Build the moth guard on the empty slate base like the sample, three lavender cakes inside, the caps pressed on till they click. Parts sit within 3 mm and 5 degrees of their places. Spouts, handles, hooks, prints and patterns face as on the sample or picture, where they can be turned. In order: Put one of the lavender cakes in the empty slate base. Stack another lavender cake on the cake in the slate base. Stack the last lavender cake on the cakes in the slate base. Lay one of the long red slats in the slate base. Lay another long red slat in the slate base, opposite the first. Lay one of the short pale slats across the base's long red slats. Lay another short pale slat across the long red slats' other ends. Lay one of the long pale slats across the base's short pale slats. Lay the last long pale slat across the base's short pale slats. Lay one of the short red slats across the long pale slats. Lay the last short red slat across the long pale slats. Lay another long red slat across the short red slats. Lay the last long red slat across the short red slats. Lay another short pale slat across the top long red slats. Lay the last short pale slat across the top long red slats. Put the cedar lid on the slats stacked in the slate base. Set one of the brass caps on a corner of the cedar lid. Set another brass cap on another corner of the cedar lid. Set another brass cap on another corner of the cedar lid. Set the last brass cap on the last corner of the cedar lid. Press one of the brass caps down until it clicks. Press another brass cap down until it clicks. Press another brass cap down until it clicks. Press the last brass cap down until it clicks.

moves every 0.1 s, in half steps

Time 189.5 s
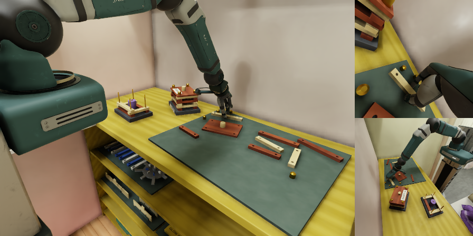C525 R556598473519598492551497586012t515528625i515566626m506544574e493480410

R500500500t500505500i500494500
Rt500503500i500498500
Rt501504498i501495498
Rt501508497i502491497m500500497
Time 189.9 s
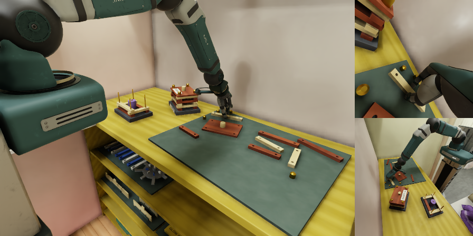C525 R556598473519598492551497586007t515531625i515562626m506544574e493480410

Rt501509497i502490497
Rm500500497
Rm500500497
Rm500500497
Rm500500497
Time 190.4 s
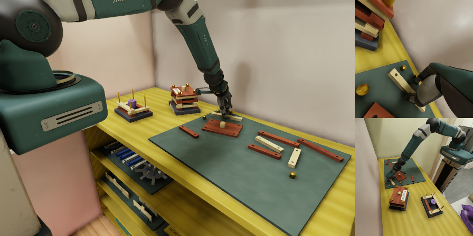C525 R556598473519598492551497586007t515531624i516561626m507544569e493480410

R500496500
R500484500m500500497
R500468500
R500452500
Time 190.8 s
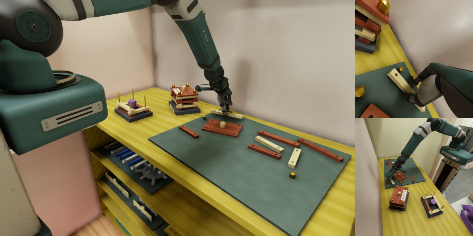C525 R556595473519598492551497586007t515531624i516561626m507544566e492477409

R500444500m500500497
R500452500
R499470497
R500486500
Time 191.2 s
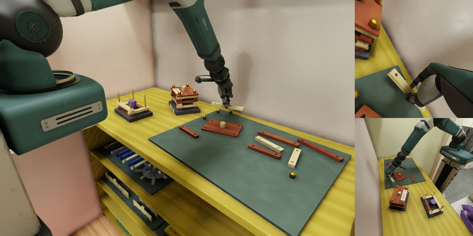C525 R556585473519598492551497586007t515531624i516561626m507544564e491470408

hold
hold
hold
R496500483
R492502467500502500500
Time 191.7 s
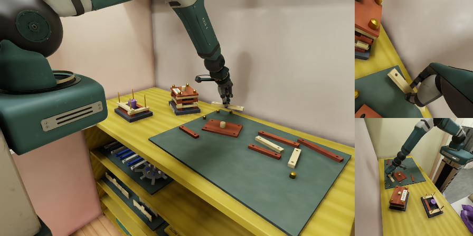C525 R556585472519598491552497586007t515531624i516561626m507544564e490469407

R485502445500504500500
R480504426500508500500
R477504416500508500500
R475504415500508500500
